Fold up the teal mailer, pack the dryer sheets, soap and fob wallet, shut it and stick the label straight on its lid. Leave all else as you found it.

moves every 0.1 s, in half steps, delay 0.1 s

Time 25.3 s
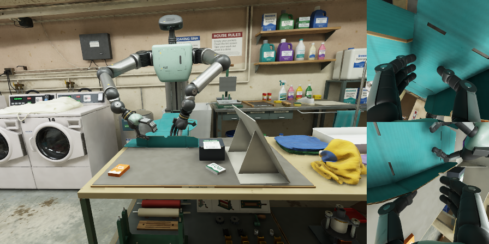C514 R449580498575566489565425492047t500468644i523533646m500533646r477533646e367495568 L483596518464591522518530406044t500529644i523467646m500467646r477467647e558486541

R486510453497508474500 Lt500523502
R472518453497508472500t500501500 Lt500524502
R462522464497506476500t500498500 Lt500525502
R455522472497506482500t500497500 Lt500525502
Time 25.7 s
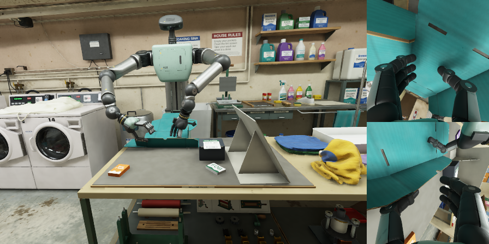C514 R446582490583554485553416491043t500471644i523533646m500533646r477533646e371501567 L483595519464591522518530406046t500530644i523467646m500467646r477467647e558486541

R451520480497506484500t500496501 Lt500526502
R447516487497504488500t500496500
R448514493498502492500t500496500
R466506496t500497500 Lt500526501
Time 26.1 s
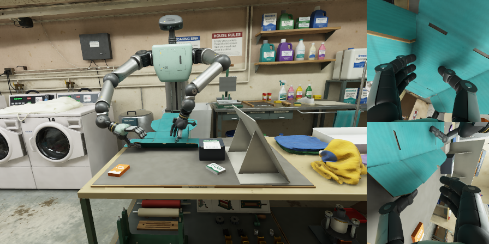C514 R435586485588543482542410491047t500468645i523533646m500533646r477533646e377506566 L483595519464591522518530406046t500531644i523467646m500467646r477467647e558486541

Lt500527501
hold
R502500500
Lt500527501
R502500502496496502500
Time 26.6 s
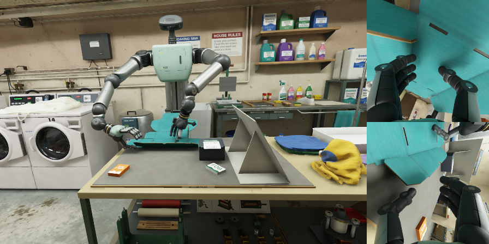C514 R430587485589542481541409492049t500466645i523533646m500533646r477533646e379507565 L483595519464591522518530406047t500531644i523467646m500467646r477467647e558486541

R505502516485484517500
R509504528472470531500
R512504537464462538500
R512500539466464538500 Lt500527501
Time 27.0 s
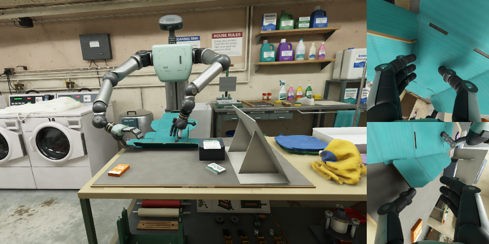C514 R431588488585550486551415507049t500466645i523533646m500533646r477533646e375503565 L483595519464591522518530406047t500532644i523467646m500467646r477467647e558486541

R514486539484482531500e456442506
R520470537505508518500
R528464537520530509500
R538464534528542503500
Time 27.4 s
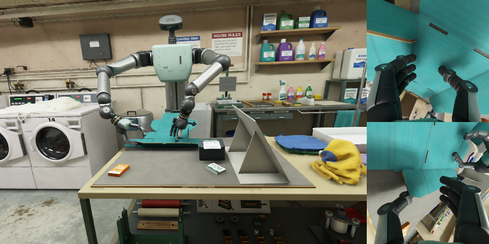C514 R434585497574566489566429525050t500465645i523533646m500533646r477533646e365491568 L483595519464591522518530406047t500532644i523467646m500467646r477467647e558487541

R551470519528544503500 Lt500528501
R562480501528544507500
R565492481525540511500t500501500
R560504469521534513500t500502500e548502456
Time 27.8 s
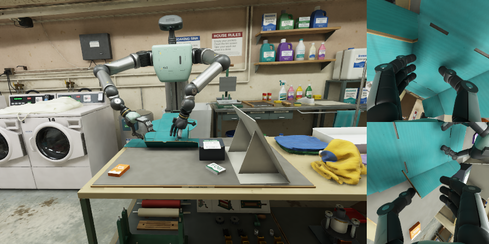C514 R443579501566572480571431488051t500464645i523533646m500533646r477533646e360491572 L483595519464591522518530406048t500532644i523467646m500467646r477467647e558487541

R554516461519530515500
R544526460519528515500
R532530464515524511500 Lt500527501
R524534469510522507500t500502500
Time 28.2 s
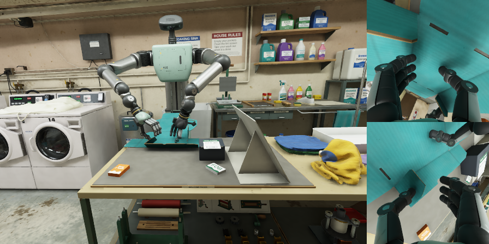C514 R454582493553582477572443461050t500465645i523533646m500533646r477533646e372492562 L483595519464591522518530406048t500532644i523467646m500467646r477467647e558486541

R517536473510520507500
R515532477508518506500
R511520485504512504500
R502504498500502500500
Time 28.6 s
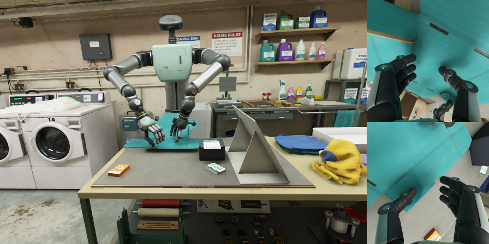C514 R458589487545586476568450446049t500466645i523533646m500533646r477533646e383495557 L483595519464591522518530406048t500532644i523467646m500467646r477467647e558486541

R489474517494486498500
R476446535492474496500
R458432540494480496500e429456528
R442434539t500499500
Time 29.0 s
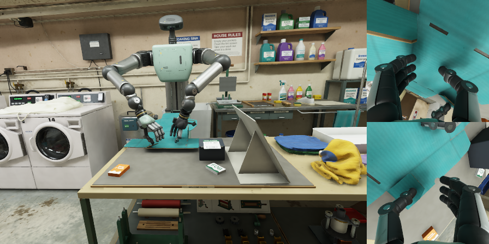C514 R456584490547585478571448453048t500467645i523533646m500533646r477533646e377493559 L483595519464591522518530406048t500532644i523467646m500467646r477467647e558486541

R430440532497492488500
R419448528495484476500
R416464536495482472500t500499500
R424482550499484472500 Lt500526501
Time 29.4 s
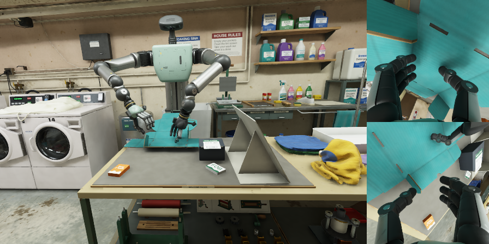C514 R441571498556580479570440461049t500466645i523533646m500533646r477533646e360486571 L483595519464591522518530406048t500532644i523467646m500467646r477467647e558487541

R437502567501488474500
R446518583503490476500e455502568
R451528593503490478500
R453532595503490478500
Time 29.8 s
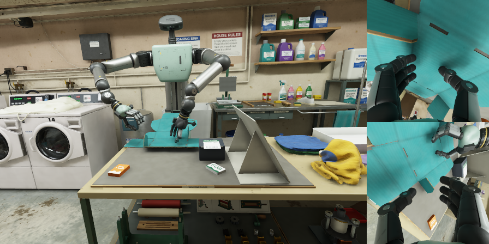C514 R427570513572567485561427468049t500466645i523533646m500533646r477533646e348485586 L483595519464591522518530406048t500532644i523467646m500467646r477467647e558487541

R463538594503492480500
R477544591505496482500
R497556590505500486500
R510562586505502490500
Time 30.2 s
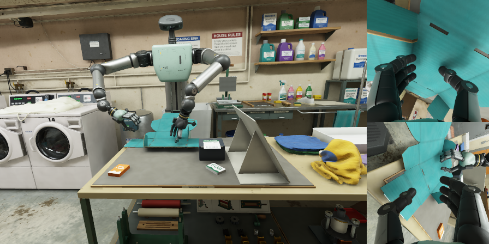C514 R419578533582556490551420469049t500466645i523533646m500533646r477533646e342488599 L483595519464591522518530406048t500532644i523467646m500467646r477467647e558486541

R522556575506504492500
R525546561506504494500
R518526533
R509508510
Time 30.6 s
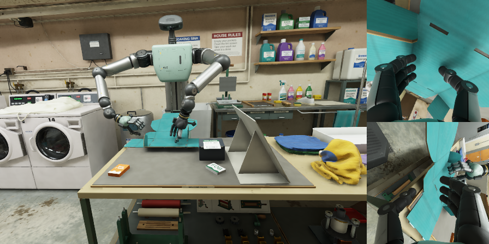C514 R422590550586550490544418465049t500466645i523533646m500533646r477533646e341493605 L483595519464591522518530406048t500532644i523467646m500467646r477467647e558487541

hold
hold
hold
hold
R500500496
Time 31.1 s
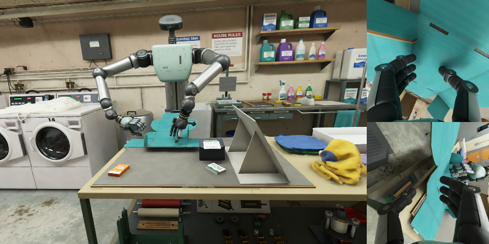C514 R423591551586550490544418464049t500466645i523533646m500533646r477533646e342493606 L483595519464591522518530406048t500532644i523467646m500467646r477467647e558487541

R500502494
hold
hold
hold
R530500496e505502486
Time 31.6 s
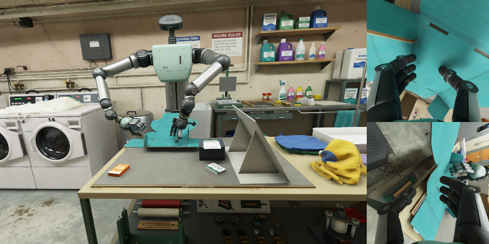C514 R423591550586550490544417464049t500466645i523533646m500533646r477533646e342494605 L483595519464591522518530406048t500532644i523467646m500467646r477467647e558487541

R558500495 Lt500525501
R570500492
R566496491
R545476480490494507500
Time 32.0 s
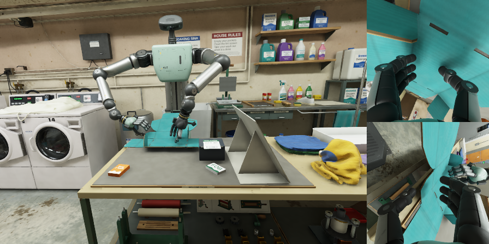C514 R432591549586550491544418464049t500466645i523533646m500533646r477533646e344496602 L483595519464591522518530406047t500532644i523467646m500467646r477467647e558487541

R526456469481486513500
R524448465473480519500
R537456470469476522500
R553468483465472526500
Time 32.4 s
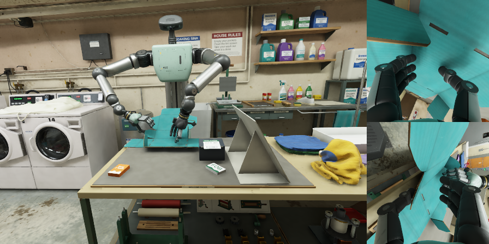C514 R439584544582556491554418479051t500464645i523533646m500533646r477533646e344493598 L483595519464591522518530406047t500532644i523467646m500467646r477467647e558487541

R562484497467470530500
R567498509472470531500t500502500e529498444
R563512517476472531500e535502440
R557522523478472531500
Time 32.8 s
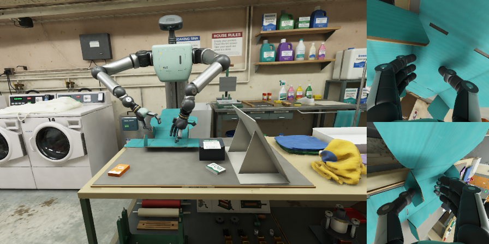C514 R451580543571570492571430512051t500464645i523533646m500533646r477533646e348491588 L483595519464591522518530406047t500532643i523467646m500467646r477467647e558487541

R551532525481474527500t500502500
R541536520487480521500
R533538514493486516500 Lt500526502
R527540513495488514500
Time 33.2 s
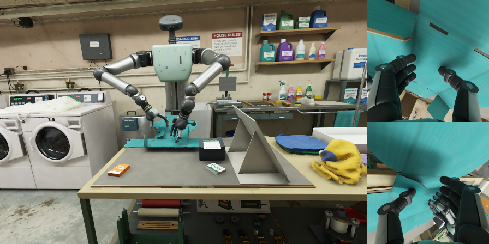C514 R461586547557582493578448534050t500465645i523533646m500533646r477533646e357494577 L483595519464591522518530406047t500532643i523467646m500467646r477467647e558487541

R520538509497490512500
R514524505498494508500
R506506502
R492478496504502498500
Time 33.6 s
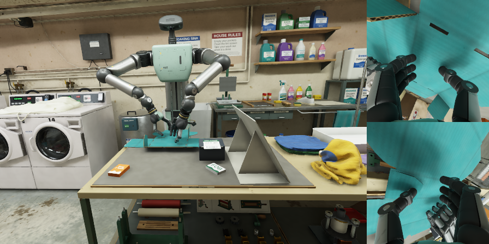C514 R464592549549587494580458542047t500468644i523533646m500533646r477533646e364497572 L483595519464591522518530406048t500532644i523467646m500467646r477467647e558486541

R476448491506506496500t500498501
R455430486t500498501e457448522
R441428489500500500500
R437428481492486506500t500499500
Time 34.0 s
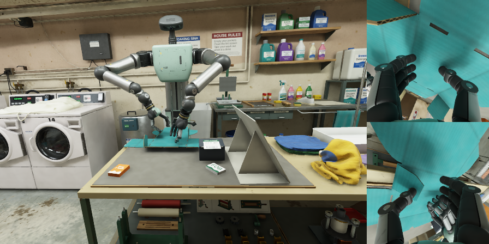C514 R459583548550587494581456539049t500466645i523533646m500533646r477533646e358491574 L483595519464591522518530406048t500532644i523467646m500467646r477467647e558487541

R442434471487470513500
R463448448485462515500 Lt500525501
R488466427485458515500
R509480407485456515500
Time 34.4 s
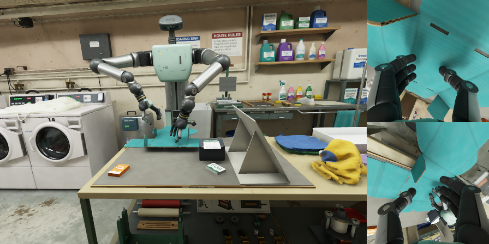C514 R447570542544590495575466557050t500465645i523533646m500533646r477533646e353480576 L483595519464591522518530406048t500533644i523467646m500467646r477467647e558487541

R523492401485458513500e568476428 Lt500524501
R529494396483458513500e576474428
R529496400485460513500e583476434
R531504404485460513500 Lt500525502
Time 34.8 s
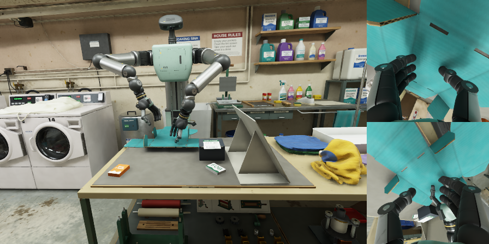C514 R450567520537593497555481582050t500465645i523533646m500533646r477533646e367474562 L483595519464591522518530406047t500532644i523467646m500467646r477467647e558486541

R535516408485460511500
R544536420487464511500
R548548427491468510500 Lt500524502
R551558433491470510500
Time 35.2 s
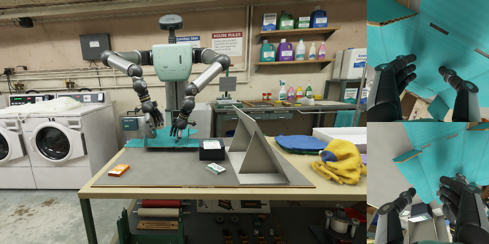C514 R458571501530595497529494595050t500465645i523533646m500533646r477533646e387473550 L483595519464591522518530406048t500532644i523467646m500467646r477467647e558486541

R551560439490472509500
R532540462494484506500
hold
R496500498498500500500
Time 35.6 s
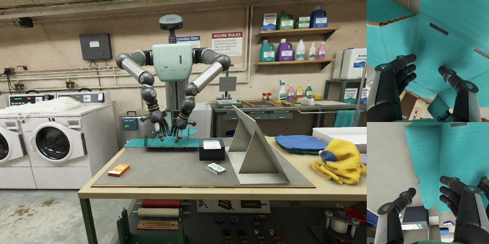C514 R468582489524597498511499599050t500465645i523533646m500533646r477533646e410478544 L483595519463591522518530406047t500532644i523467646m500467646r477467647e558486541

hold
hold
hold
hold
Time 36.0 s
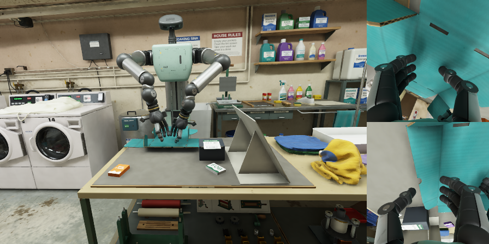C514 R467582488524597497510500599050t500465645i523533646m500533646r477533646e410478544 L483595519464591522518530406048t500532644i523467646m500467646r477467647e558486541

R500502502
R498502502
hold
hold
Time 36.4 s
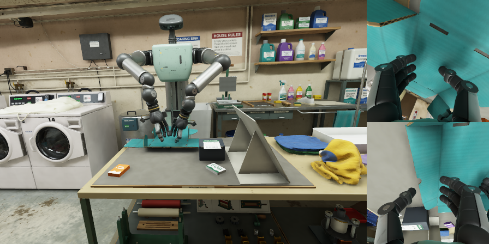C514 R467582489524597497511500599050t500465645i523533646m500533646r477533646e410478544 L483595519464591522518530406048t500532644i523467646m500467646r477467647e558486541

hold
R500534492506500500500
R497566488512502497500
R502568500512502497500
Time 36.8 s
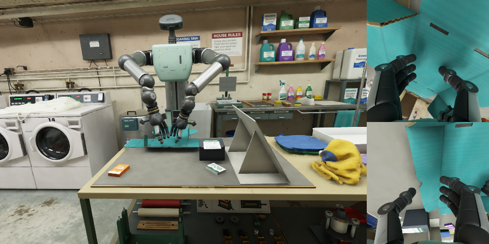C514 R467587488525597500511497599050t500465645i523533646m500533646r477533646e412480544 L483595519464591522518530406048t500532644i523467646m500467646r477467647e558486541

R503544514508500498500t500502500i500498500m500499500r500499500
R501510526500500496500t500505500i500495500m500495500r500495500
R499478526492500494500t500502500i500492500m500492500r500492500 Lt500524502
R498470530490500493500t500500499i500490500m500489500r500489500
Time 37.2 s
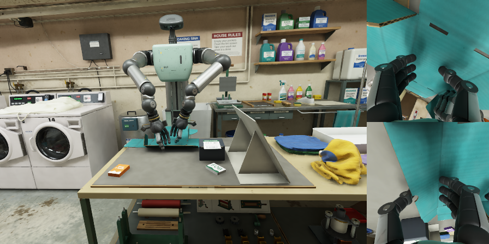C514 R468594491527596503511494599046t500466645i523530647m500531646r477531646e417487546 L483595519463590522518530406048t500532644i523467646m500467646r477467647e558486541

R500480536491500490500t500499500i500488500m500488500r500488500
R502490542493500488500i500488500m500488500r500488500
R502502542495502488500i500488500m500489500r500489500
R503508528499500490500t500508499i500500499m500500499r500500499
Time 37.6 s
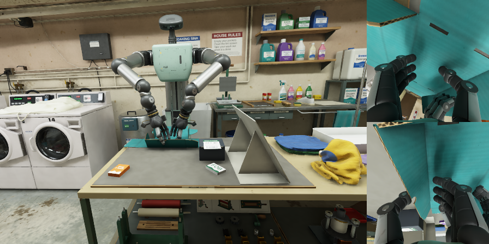C514 R468589498534594497511500599036t500464645i523517647m500517647r477517647e400485547 L483595519464591522518530406048t500532644i523467646m500467646r477467647e558486541

R503508510506500494500t500519496i500498498m500498498r500498498
R502504500t500529491i500494496m500494496r500494496 Lt500523502
R502504498t500528490i500491496m500491496r500491496
Rt500526490i500488496m500488496r500488496
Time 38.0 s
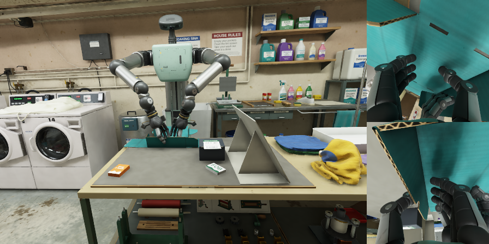C514 R468590500538593498512497599016t500478642i523512644m500512644r477512644e396486549 L483595519464591522518530406047t500532644i523467646m500467646r477467647e558486541

R500500500t500520492i500490497m500490497r500490497
Ri500492499m500492499r500492499 Lt500524502
R498498502t500515494i500494499m500493499r500492499
Ri500493498m500492498r500492498
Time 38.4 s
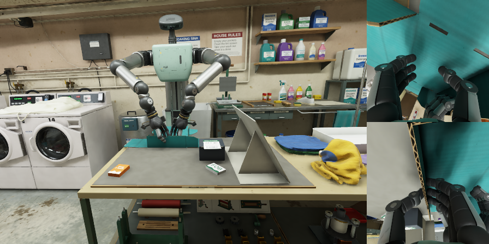C514 R468591499538593498511497599000t500488640i523503642m500504642r477504642e397487549 L483595519464591522518530406047t500532644i523467646m500467646r477467647e558486541

R500500504t500517492i500492498m500492498r500491497
Rt500518491
R500502506t500518492i500493498
Rt500519491i500493497m500492497r500492497
Rt500520490
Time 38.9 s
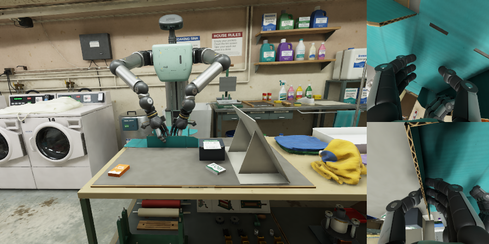C514 R468590499538593498511497599000t500487641i523502643m500502643r477503643e396487549 L483595519464591522518530406047t500532644i523467646m500467646r477467647e558486541

Rt500521489i500492496m500491496r500490496
Lt500524501
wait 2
R500506502
R500508500502500502500 L506514500
R500508502 L506488502502504500500
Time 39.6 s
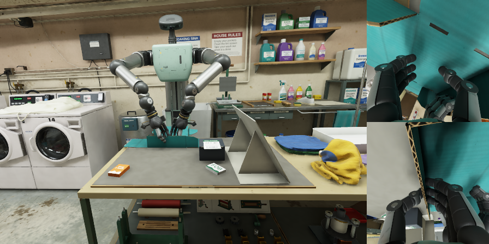C514 R468590499538592498511497599000t500487642i523502644m500502644r477502644e396487549 L483595519464591522518530406048t500532644i523467646m500467646r477467647e558486541

L510456501
L522426495504480504500t500509500
R500508508 L537410488502450506500t500489500
L549412479502436506500t500483499
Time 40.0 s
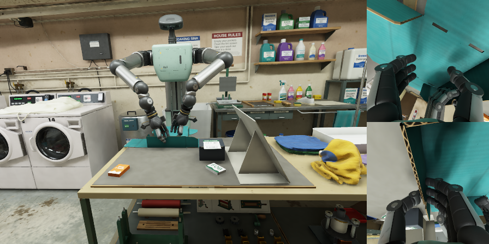C514 R468590498538593499511497599000t500487642i523503644m500502644r477502644e397486549 L485587518462590521522531408068t500553645i523467646m500467646r477467647e564481542

L548422465506434508500
L545452440518438509500t500491499e547494526
Re510500495 L542484416529442513500e508508506
L539500402533442514500
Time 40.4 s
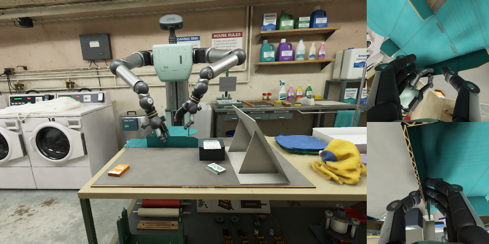C514 R468590499537593498512497599000t500487642i523502644m500502644r477502644e397487549 L495571509451587505561538431053t500537645i523467646m500467646r477467647e583478550

L539508400533442514500
L532522428527456511500
L522536461516472509500
L510548491506486508500
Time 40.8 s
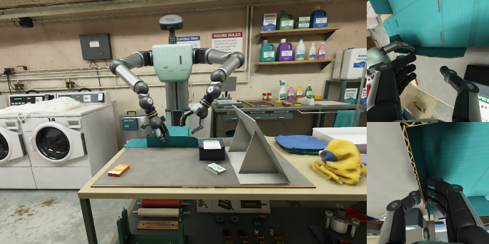C514 R468590498537593499511497599000t500487642i523502644m500502644r477502644e397485548 L503573490441581503576557469051t500535645i523467646m500467646r477467647e580483549

L503552514500496506500
L498536538500498508500
L491516557502492508500
L479502561506482508500
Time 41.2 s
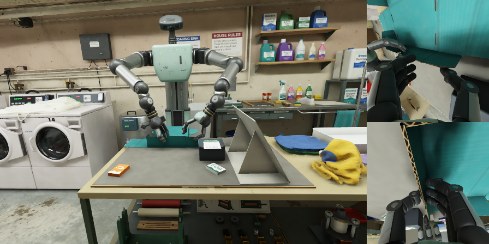C514 R468590498537593499511497599000t500487642i523502644m500502644r477502644e397485548 L504583491436577502574563477051t500535645i523467646m500467646r477467647e580491551

L465496554512470505500
L452494535516460501500e515520519
L445498517520452499500t500498500e498520508
L444498499520442495500
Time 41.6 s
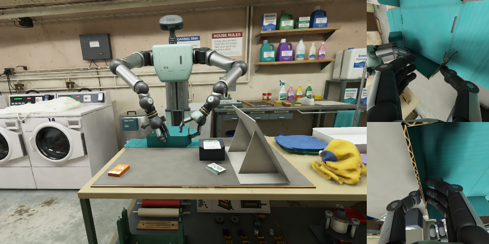C514 R468590499537593499511497599000t500487642i523502644m500502644r477502644e397485548 L498583501434575495575566498051t500536645i523467646m500467646r477467647e588495559

L449500489520438493500
L457500476518440495500t500498500
L466502468516444499500t500498501
L474504463514446499500
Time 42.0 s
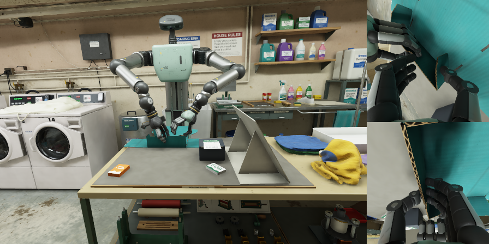C514 R468590498537593499511497599000t500487642i523502644m500502644r477502644e397486548 L488583498443579478569560539051t500535645i523467646m500467646r477467647e584501558

L480504465512452499500
L487500481508470500500t500498500
L496494496502492500500e492496492
L509480524494520500500e522480503
